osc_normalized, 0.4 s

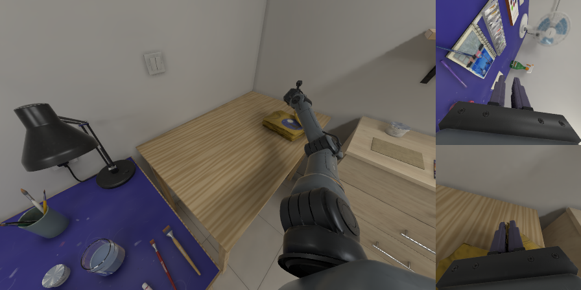R -41 -1067 138, -40 -79 -46, -89 23 38, 9. L 543 321 176, 89 20 -41, 40 9 91, 18. Base. Head -72 42. Camera 186 -79 559, 23 -71 -67, -95 -31 0

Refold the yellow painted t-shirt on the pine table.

[0.058, 0.008, -0.018, 0.005, 0.031, -0.001, 0.89, 0.000, 0.000, 0.000, 0.000, 0.000, 0.000, 0.62, 0.000, 0.000, 0.000, 0.000, 0.000]
